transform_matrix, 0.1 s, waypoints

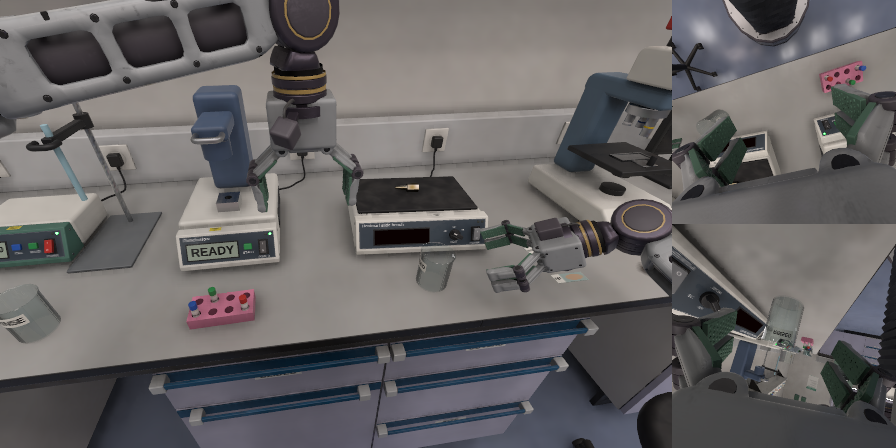R 525 -373 90, 35 79 -50, -92 40 -1, 112. L 507 -27 267, 0 0 -100, 0 100 0, 112. Camera 112 -15 507, 80 -11 -59, -14 -99 0
right matrix: -0.195 -0.917 0.348 0.525 -0.462 0.399 0.792 -0.373 -0.865 -0.006 -0.501 0.090; gripper: 0.112
left matrix: -1.000 -0.002 -0.002 0.507 -0.002 1.000 0.001 -0.027 0.002 0.001 -1.000 0.267; gripper: 0.112

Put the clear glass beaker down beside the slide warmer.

right matrix: -0.195 -0.919 0.342 0.523 -0.468 0.393 0.791 -0.378 -0.862 -0.006 -0.507 0.098
left matrix: -1.000 -0.001 -0.001 0.507 -0.001 1.000 0.000 -0.027 0.001 0.000 -1.000 0.266
